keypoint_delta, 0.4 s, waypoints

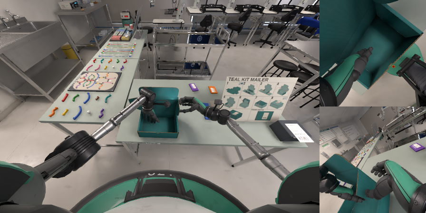R 123 480 395, -95 32 3, 3 0 100, 56, tips 14 10 124, 22 81 125, 4 82 125, -12 82 121, -28 84 109. L -67 572 294, -21 67 -71, -18 -74 -65, 29, tips 55 -104 74, 27 -144 97, 4 -152 103, -18 -145 97, -40 -120 89. Base. Head 0 50. Camera 1429, 0 78 63, 100 0 0

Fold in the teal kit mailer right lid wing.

R464501514500500496500501505t501497500i500500500r500500500l501500501 L500513503497484491499495492t500500500i500500500m503493491r500500500l499497496 B500500500
